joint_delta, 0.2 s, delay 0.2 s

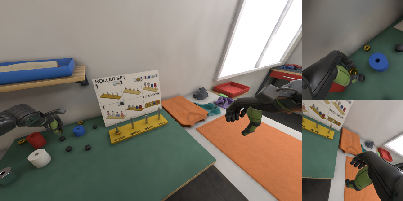R joints 89 76 -50 127 -93 96 -136, 378 -299 231, -1 0 -100, 100 9 -1, 49, tips 14 15 124, 21 79 125, 4 79 125, -13 80 122, -28 81 110. L joints 113 78 -119 96 65 -57 53, 508 498 56, 1 1 -100, -90 -44 -1, 19, tips 15 -29 124, 21 -62 126, 4 -64 126, -12 -57 122, -28 -59 109. Torso joints 352. Base. Head 0 32. Camera 110 1 494, 85 0 -52, 0 -100 0

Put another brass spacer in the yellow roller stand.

R500500500500500500500501t500500500i500500500m500500500r500500500l500500500 L523542538660483417535486t501480494i499511496m501509497r500499500 B500500500 E501500
